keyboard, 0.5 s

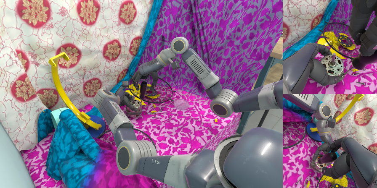R 7 488 721, -15 99 3, -99 -15 -6, 47, tips 15 16 124, 24 77 125, 7 78 125, -10 40 66, -21 39 60. L -53 614 753, 62 76 18, 28 0 -96, 68, tips 15 -6 125, 24 -88 125, 7 -89 126, -11 -43 56, -22 -42 51. Camera 675, -1 59 81, 100 2 0

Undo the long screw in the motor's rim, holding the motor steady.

R> a1 r1 k9 e59 j2 x1 L> x15
